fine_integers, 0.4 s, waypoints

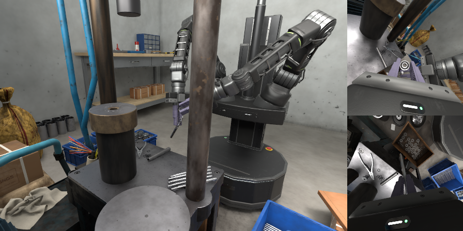R 503 -187 119, 24 16 -96, -83 54 -12, 11. L 547 -132 212, 25 -82 -51, -68 -52 51, 31. Camera 1205 271 432, -78 -54 -31, -57 82 2
50310,-18689,11878,-13767,24943,399,1105,54730,-13196,21163,20826,-6971,7167,3057

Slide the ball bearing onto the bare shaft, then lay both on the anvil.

50295,-18695,11925,-13766,24939,405,0,53933,-13213,20130,20821,-6967,7173,143
